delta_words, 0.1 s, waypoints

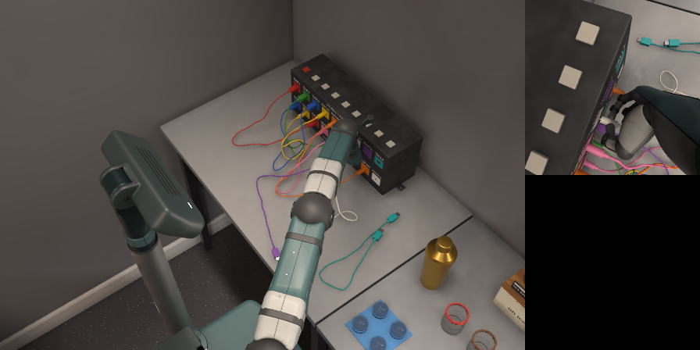R 195 1372 1190, -6 53 84, 29 82 -50, 1, tips 18 34 106, 22 55 109, 6 45 63. Base. Camera 1497, -5 78 62, 100 6 0

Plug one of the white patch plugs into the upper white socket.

R right 4 up 3 away 4 ccw 1 close 1t502514492i499486491m500500500 B500500500
